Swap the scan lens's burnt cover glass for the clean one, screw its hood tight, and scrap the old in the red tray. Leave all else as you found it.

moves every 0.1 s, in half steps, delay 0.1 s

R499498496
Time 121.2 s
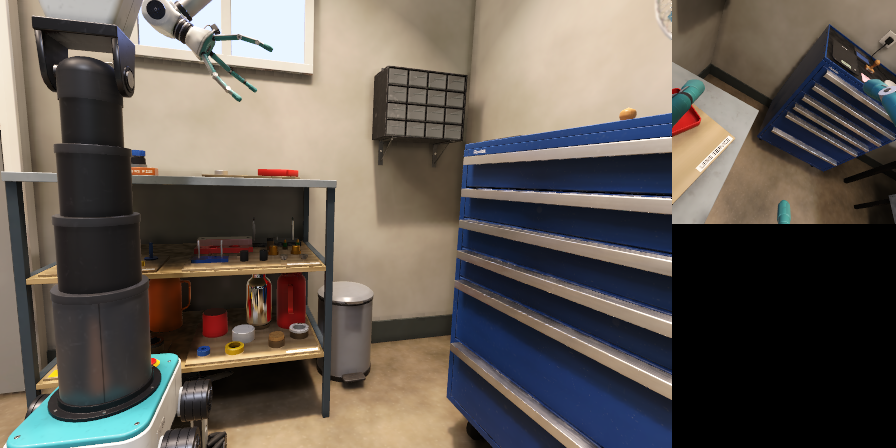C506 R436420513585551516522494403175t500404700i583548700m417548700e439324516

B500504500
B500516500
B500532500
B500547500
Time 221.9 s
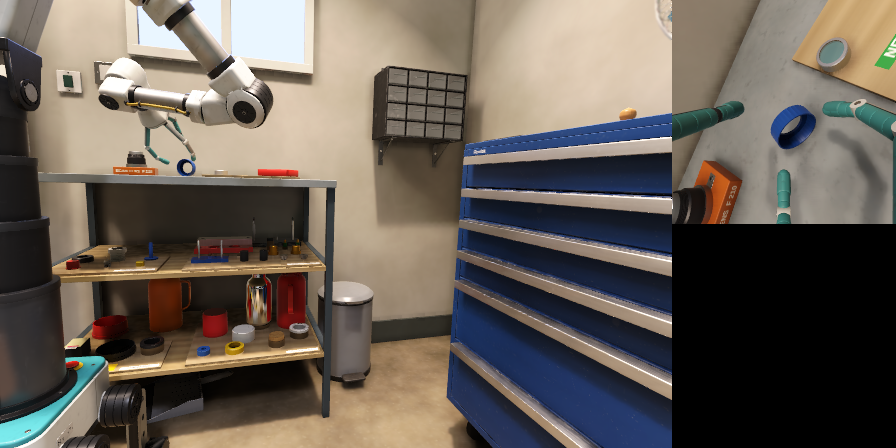C506 R367474545514566574504574433095t500445699i547527699m453527700e442445471

R501508508457506516500
R501510508456506514500
R502510506460506513500
R501510504464504511500
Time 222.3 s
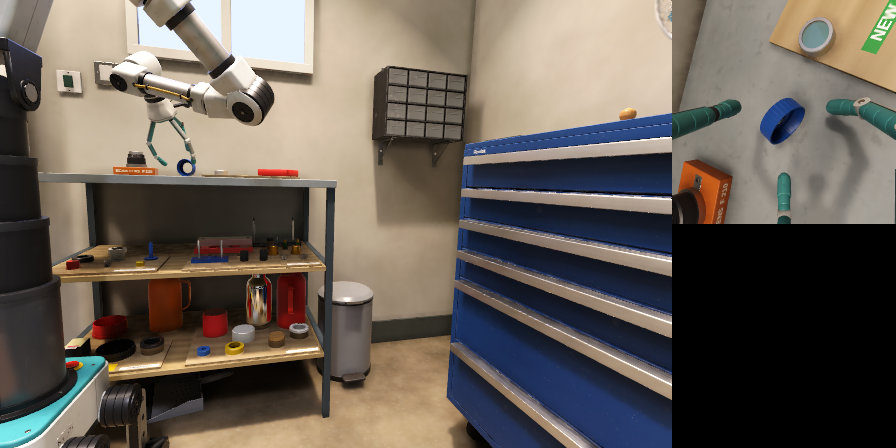C506 R367477545509582556496556417099t500444699i549528699m451528700e442443475

R501508502472504510500
R499504503479502508500
R500502500487502505500
hold
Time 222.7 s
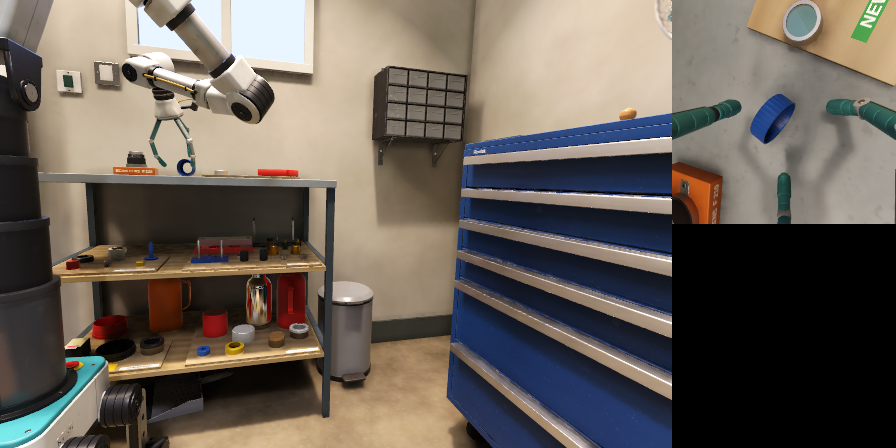C506 R368480545505592540491540409099t500444699i549528699m451528700e441442478

hold
hold
hold
R497506497
R497516493
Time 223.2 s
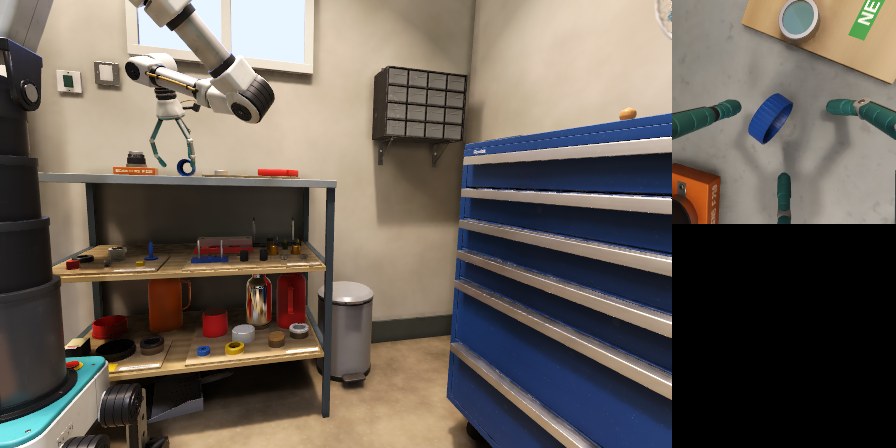C506 R368480545504593537490537408099t500444699i549528699m451528700e441441478

R497520491
R497518486
R498510484
R497504480
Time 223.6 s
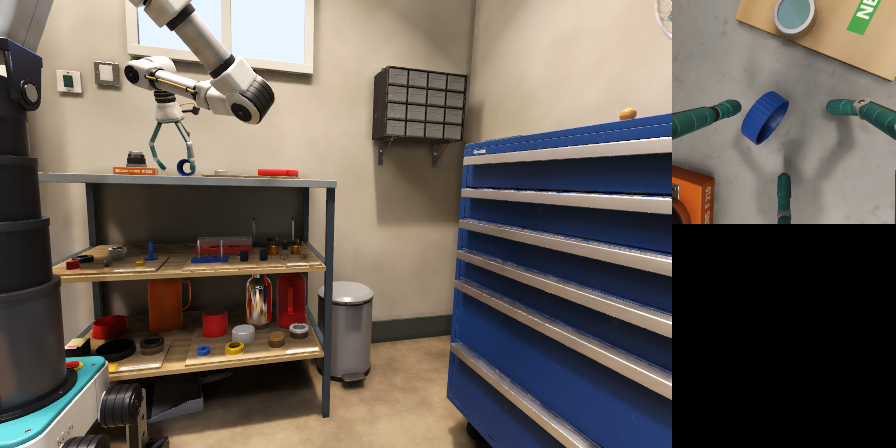C506 R367483544504593537490537408099t500444699i549528699m451528700e441442477

R495498476
R496496472
R495494470
R497494469
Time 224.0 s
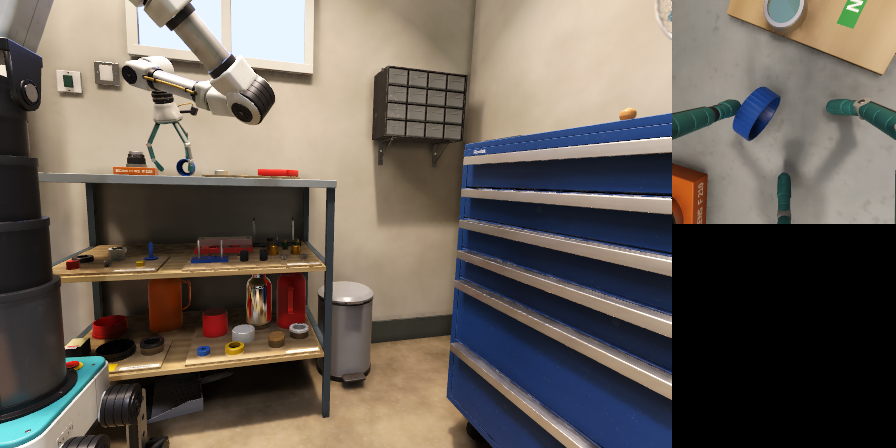C506 R367483541504593537490538408099t500444699i549528699m451528700e442443476

R494492468
R495494470
R496494472
R496494478
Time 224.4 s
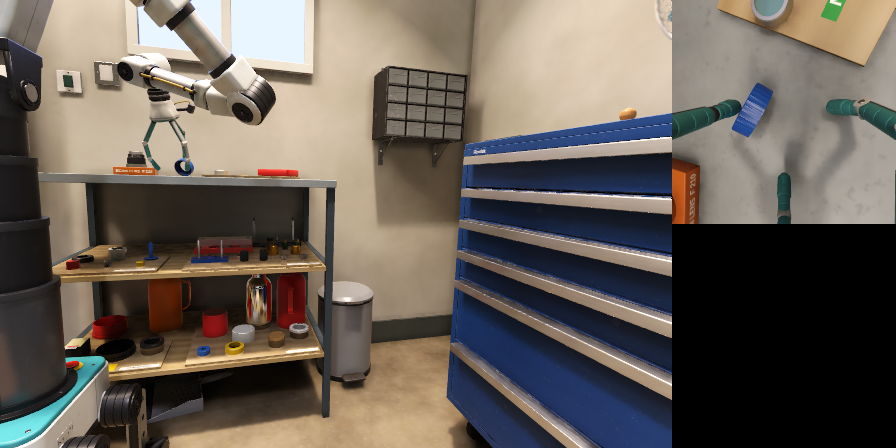C506 R366483536504593537490538408099t500444699i549528699m451528700e442443474

R496496484
R497496491
hold
hold
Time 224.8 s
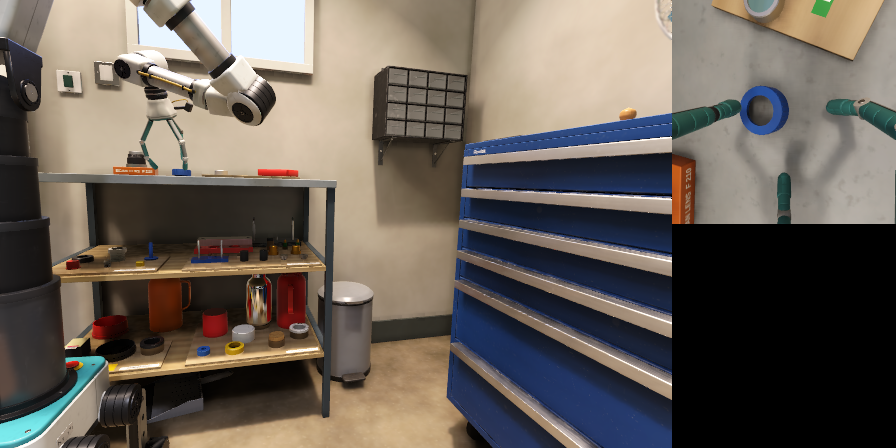C506 R366482533504593537490538408099t500444699i549528699m451528700e443444473

hold
hold
Re511490500
Re522470513
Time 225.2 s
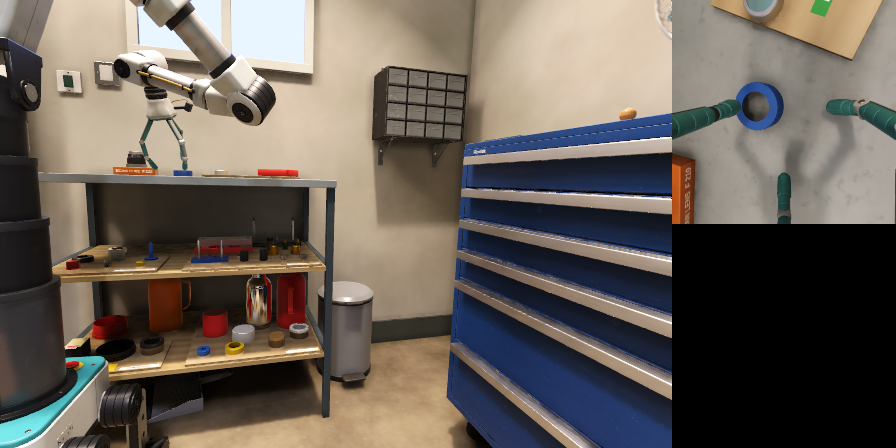C506 R366482533504593537490537408099t500444699i549528699m451528700e443444473

Re533446526
Re539428535
Re539420537
Re535418538
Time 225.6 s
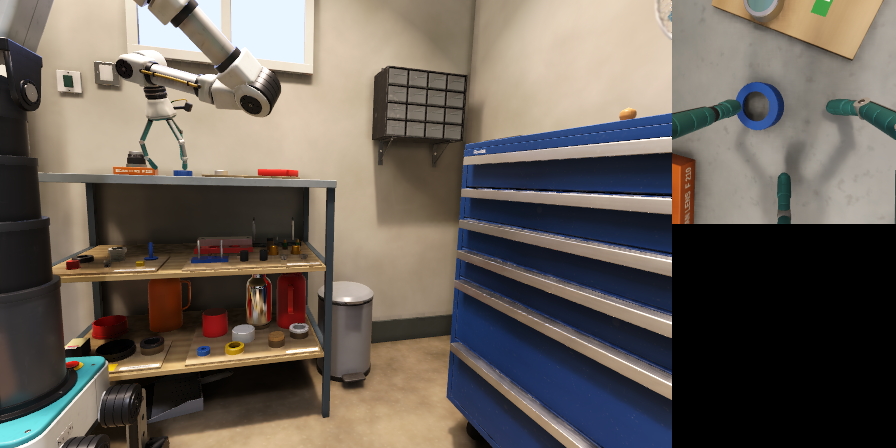C506 R366482533505593537490538408099t500444699i549528699m451528700e446437477

Re532420535
Re527422533
Re524424530
Re519424529
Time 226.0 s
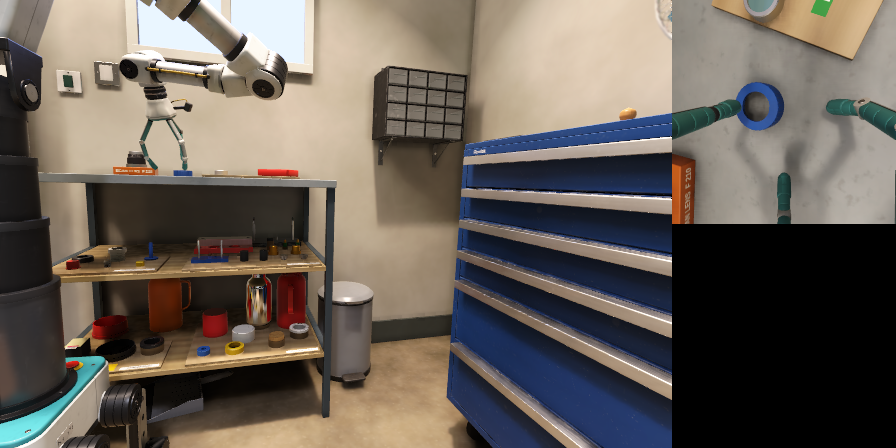C506 R366482533505593538490538408099t500444699i549528699m451528700e450425484

Re517424528
Re513428525
Re511430524
Re508432522
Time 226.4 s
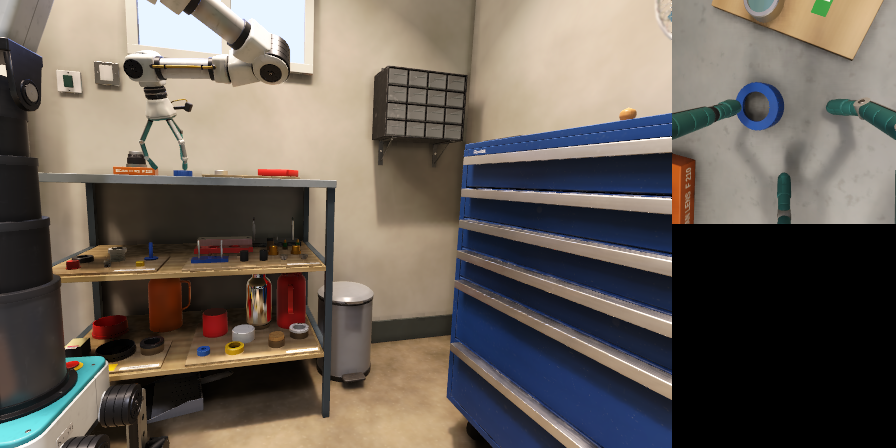C506 R366482533505593537490538408099t500444699i549528699m451528700e452413489

Re506444517
hold
hold
hold
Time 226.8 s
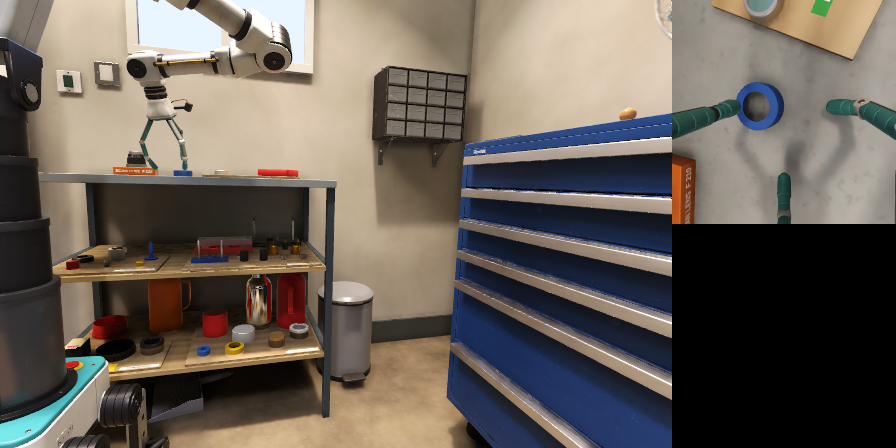C506 R366482533504593537490538408099t500444699i549528699m451528700e452404493

hold
R499478498t500505500i496498500m503498500
R496456500501500502500t500504500i495497500m505497500
R483434511502496506500t500511499i486492499m514492499
R465426521502490510500t500501500i499500500m502499500
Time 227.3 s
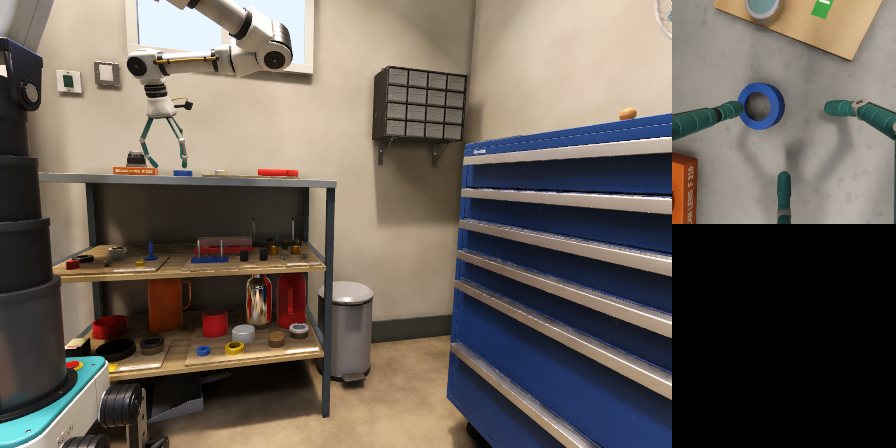C506 R366480533504593537490538408093t500447699i546526699m454527700e452403493

R442426539501486515500
R422432555502484516500
R405442567504484516500i502501500
R397452572503482514500
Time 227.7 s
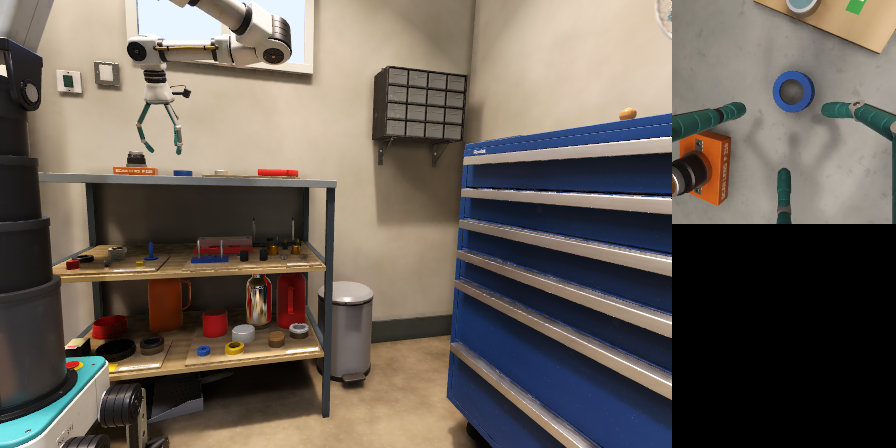C506 R358468539495592538493538408089t500449699i544526699m457525700e451398496

R391460575503484509500m499500500
R390466577502484506500
R386474579494486500500
R387482580483486494500e383472569
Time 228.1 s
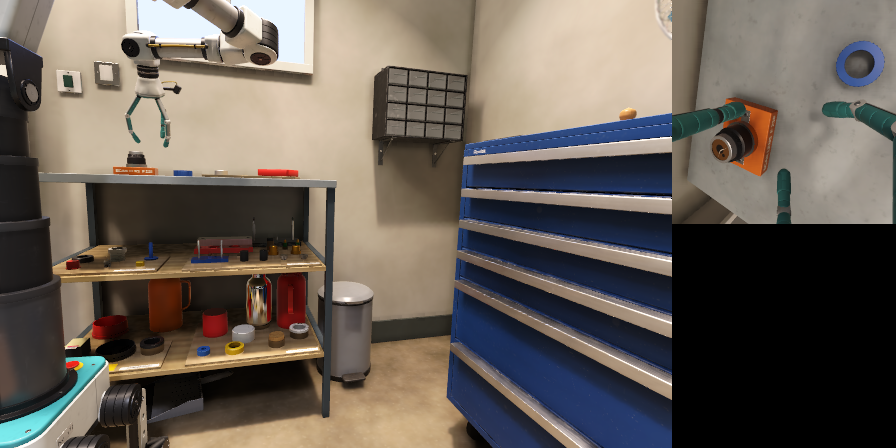C506 R341462552486591538499539408090t500449699i544526699m456525700e440397506

R394490578472486487500
R404498570464488483500
R419506558463490482500
R434514546464492483500
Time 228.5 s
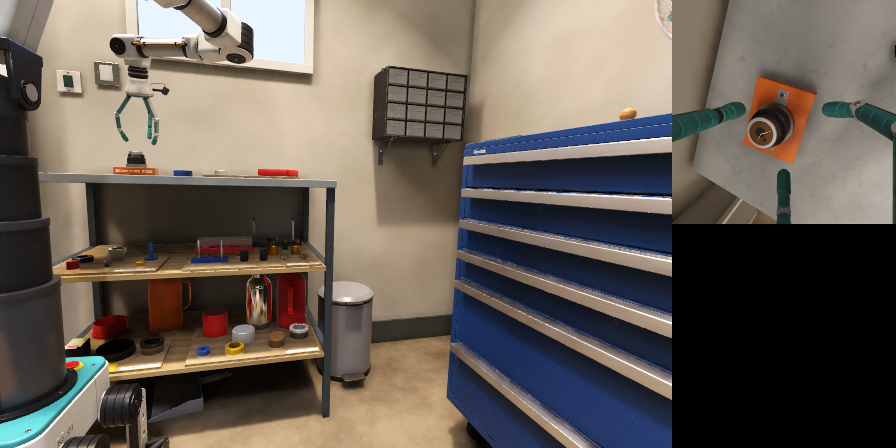C506 R324461564489596525509526404090t500449699i544526699m456525700e418392517

R452520531469494486500
R469526520474496488500
R483526511484496491500
R493522505491498493500
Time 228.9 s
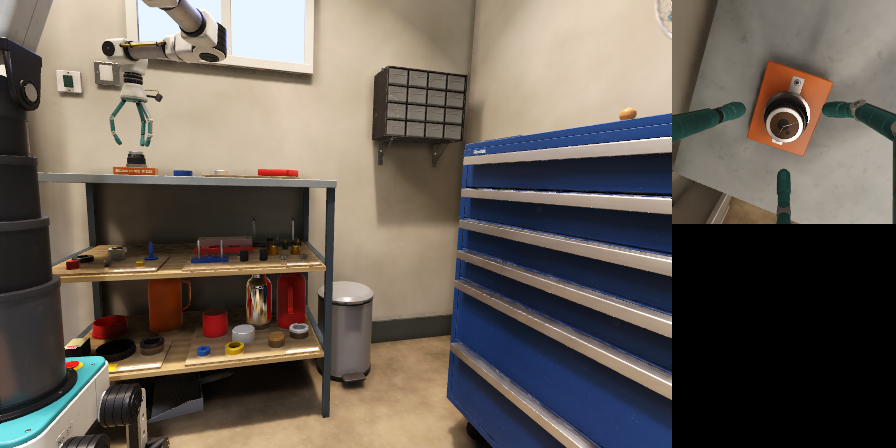C506 R315464570497600505514505401090t500449699i544526699m456525700e398390522

R497514499
R499506498499500498500
R499500498
hold
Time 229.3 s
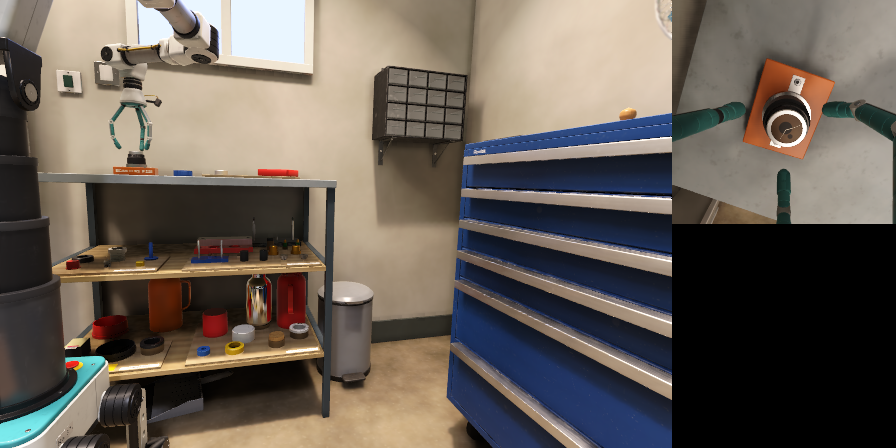C506 R315467570500600500515500401090t500449699i544526699m456525700e394391523

hold
R498512494t500506500i495497500m505497500
R501524491t500511500i490494500m510495500
R501526491t500512500i490494500m510494500
Rt500512500i490494500m511494500
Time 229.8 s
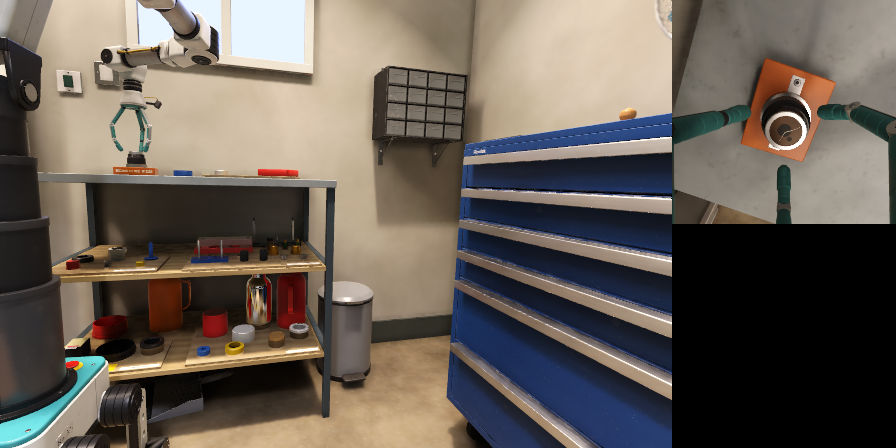C506 R315470570500600500515500401073t500457699i537522699m462522700e394392523

Rt500512500i490494500m511494500
Rt500512500i490494500m511494500
Rt500501500i498499500m502499500
Rt500507499i491495498m509495498
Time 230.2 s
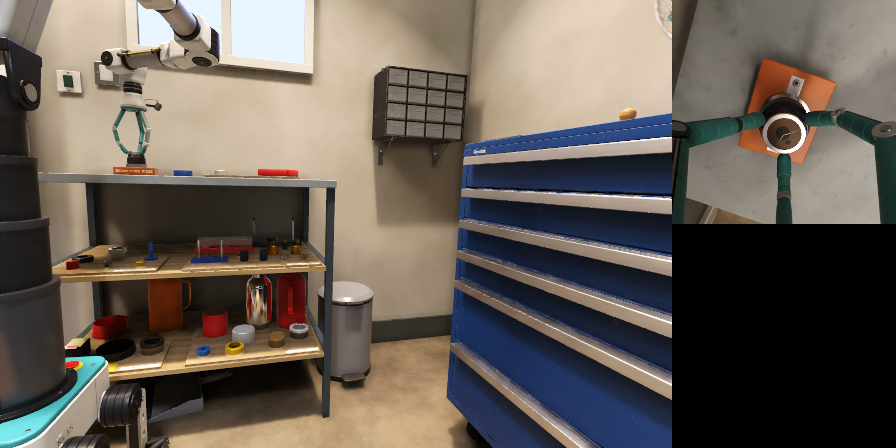C506 R315471570500600500515500401044t500472699i525515699m475514700e394393523

Rt500514496i482490495m518489494
Rt500523493i473485490m527484490
Rt500520494i474485491
hold
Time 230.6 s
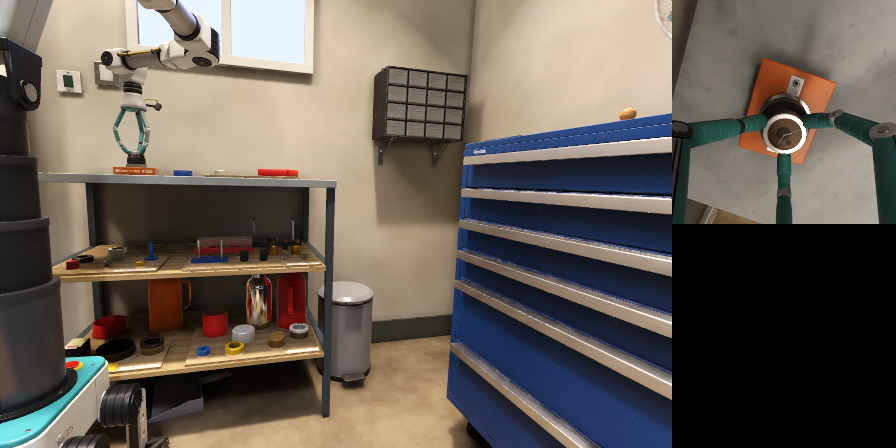C506 R315471570500600500515500401040t500475698i523514699m477513699e394393523

Ri475484491
hold
R499488498m526485491
R499472498503500501500
R506454493510500505500
R519446489519500510500
R540446481529500515500e605484484
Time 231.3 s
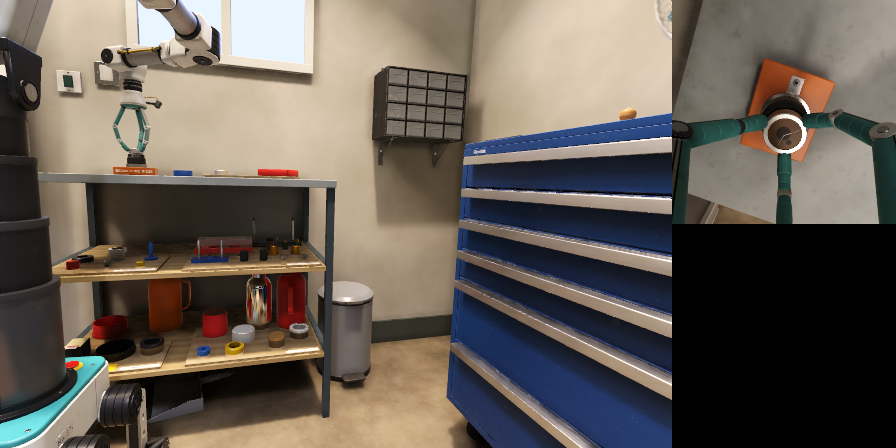C506 R315468570499600502515502401040t500475698i523514699m478513699e396392523

R564450472538500516500e636490471
R587460464542500516500e656498455
R607470456544500516500e667506438
R621480453538500511500
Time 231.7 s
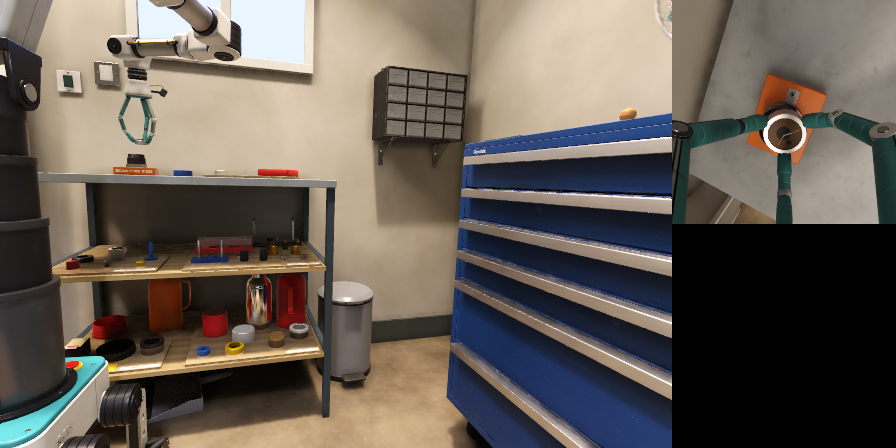C506 R323460568491597521514522404040t500475698i523514699m478513699e415390519

R629488452529500504500
R631494451518502497500
R631502456508502493500t500518495m526486491
R631506458502502489500
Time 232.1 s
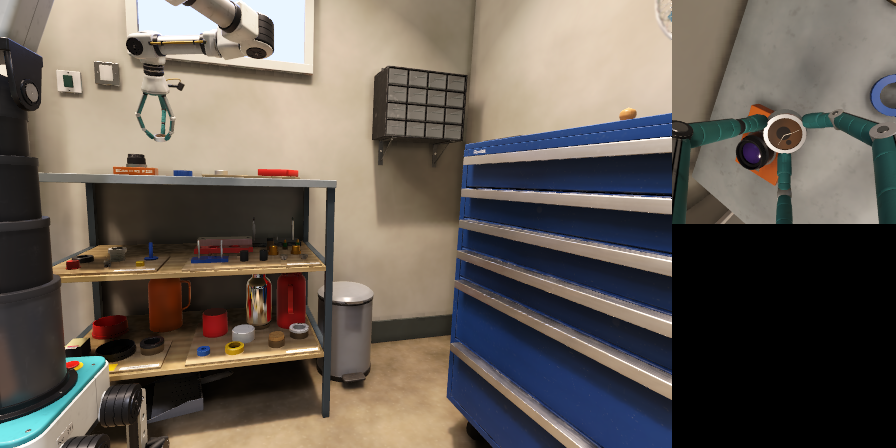C506 R344457561487591540512541410040t500475698i523514699m478513699e440391506

R631512458500502487500
R631516458500502487500
R631522458500504487500
R632526459497504486500
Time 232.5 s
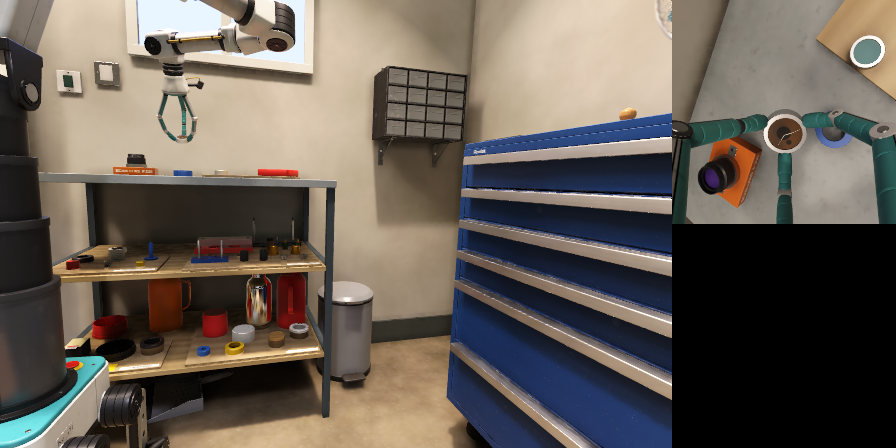C506 R366459555493591541514542410040t500475698i524514699m478514699e456391492

R630528460497504486500
R628534461493502486500i473485490
R627538462484502487500
R624544467475502490500
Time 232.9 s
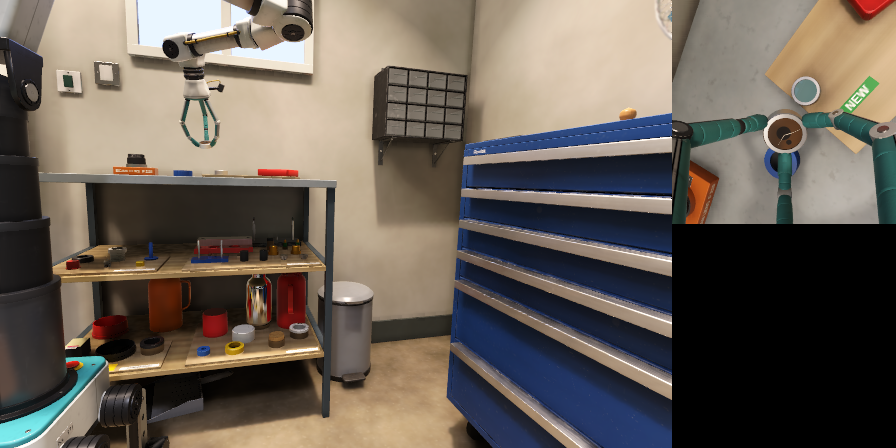C506 R389464548500592540515539409040t500475698i524514699m478514699e468389476

R617550471464502494500
R605554478457502499500
R585558483455500504500
R562558490460500506500
